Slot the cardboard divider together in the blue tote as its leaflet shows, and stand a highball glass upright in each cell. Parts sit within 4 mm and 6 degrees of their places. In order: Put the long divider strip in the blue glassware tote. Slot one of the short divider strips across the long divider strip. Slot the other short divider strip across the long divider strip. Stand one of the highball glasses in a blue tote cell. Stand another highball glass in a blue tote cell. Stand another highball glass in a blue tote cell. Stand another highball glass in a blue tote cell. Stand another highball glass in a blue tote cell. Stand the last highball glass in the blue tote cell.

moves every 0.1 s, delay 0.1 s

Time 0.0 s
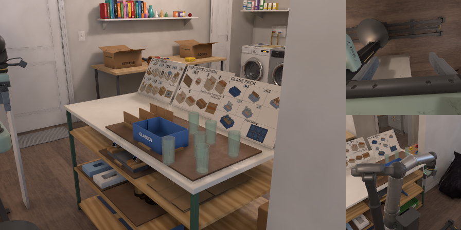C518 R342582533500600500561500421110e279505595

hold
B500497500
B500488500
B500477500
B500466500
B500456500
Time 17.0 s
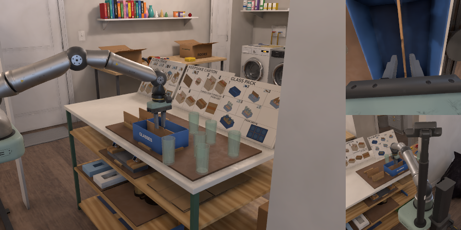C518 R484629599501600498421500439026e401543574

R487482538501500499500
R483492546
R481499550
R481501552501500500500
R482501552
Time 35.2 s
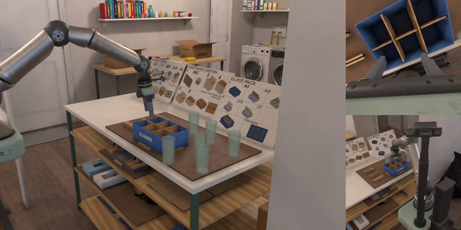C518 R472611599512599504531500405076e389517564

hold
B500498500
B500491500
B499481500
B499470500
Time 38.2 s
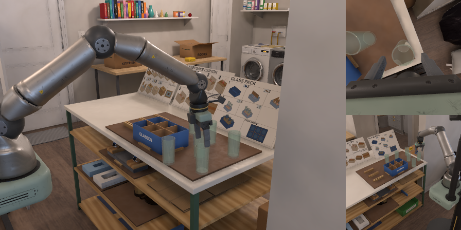C518 R529619526511599504531500405076e447520492

R500516500
R500510500
R500504500
hold
hold
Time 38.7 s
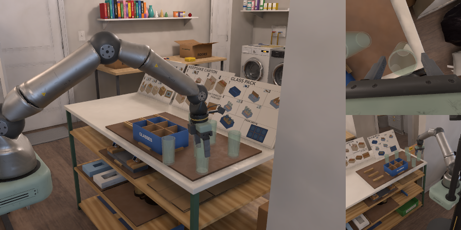C518 R529627525511599504532500405076e449524493

R500500500500500500468
hold
hold
hold
hold
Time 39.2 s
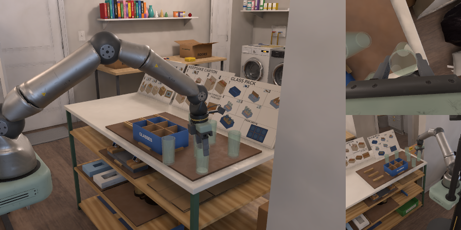C518 R529627525512599504532500405053e449524493

hold
R500486500
R500471501500498500500
R498457505500496500500
R495451510500494500500
R490451518500493500500
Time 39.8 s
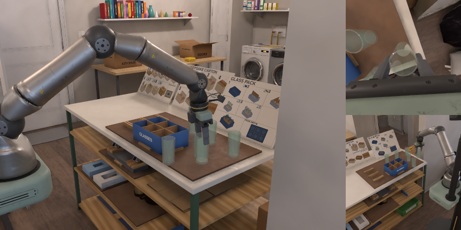C518 R528613527511599504536500407053e446519492

R486456527500493500500
R482467537500493500500
R479478543500493500500
R477489547500493500500
R476495549500494500500
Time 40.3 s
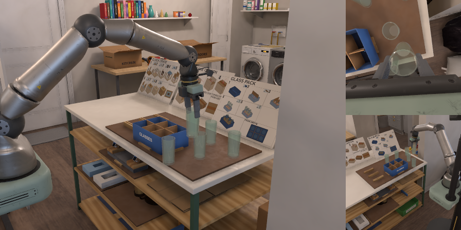C518 R520595543511599506547500412053e438511497

R475498549500494500500
R475499549500494500500
R476500549500495500500
R476500549501495500500
R475500549501494500500e497509521
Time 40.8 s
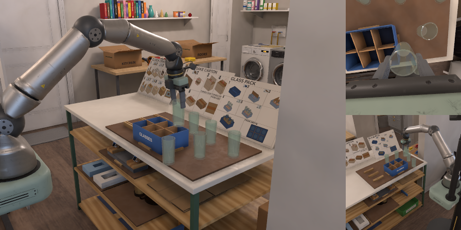C518 R506594570510599506557500417053e434513509

R475500548500494500500
R476500549500494500500
R475500549500495500500
R475500549500495500500
R476501549501494500500
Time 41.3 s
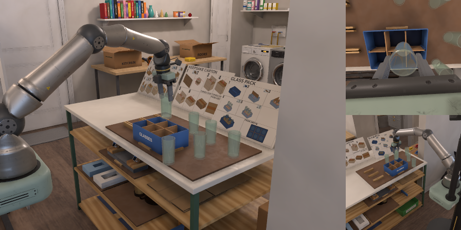C518 R492594597509599508565500424053e431520523

R476504548501494500500
R478508543500494500500
R485516529500495500500
R494521513500496500500
R499513503
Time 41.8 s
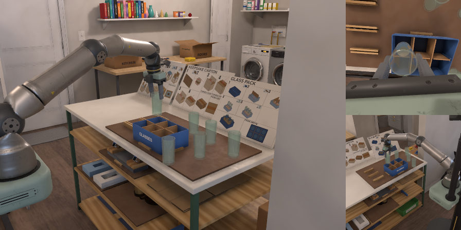C518 R480600621508599509573500432053e427533539

hold
hold
hold
R501512500
R501526500
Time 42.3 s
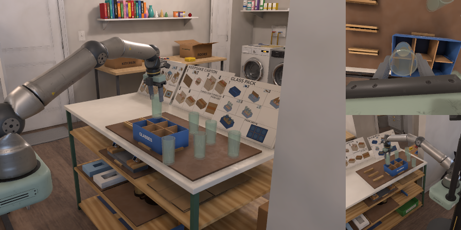C518 R480602621508599509574500433053e428535540

R501536500
R500537500
R500534500
R500528500
R500519499
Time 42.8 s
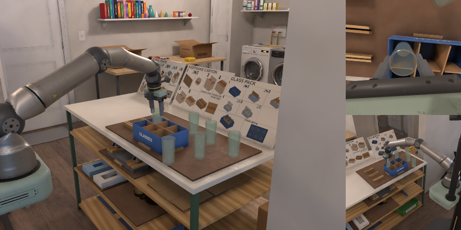C518 R480621621508599509574500433053e430540541

R500511500
R500505500
R500502500500500500511
R500501500
hold
